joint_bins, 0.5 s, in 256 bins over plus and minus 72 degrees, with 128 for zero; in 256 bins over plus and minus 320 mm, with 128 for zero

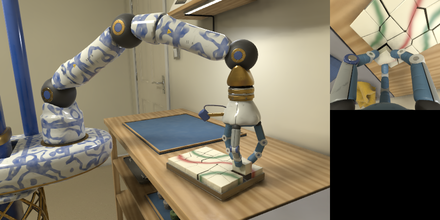R joints 45 52 -8 60 6 67 -84, 457 -459 70, 0 -3 -100, 85 53 -1, 30, tips 0 -23 146, 20 11 146, -20 12 146. Torso joints 528. Base. Camera 64 -880 310, 40 89 -19, 91 -42 -4

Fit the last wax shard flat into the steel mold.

128 129 129 128 129 127 128 27 128 128 128 128 128 128 128 128 128 128 128 128 128
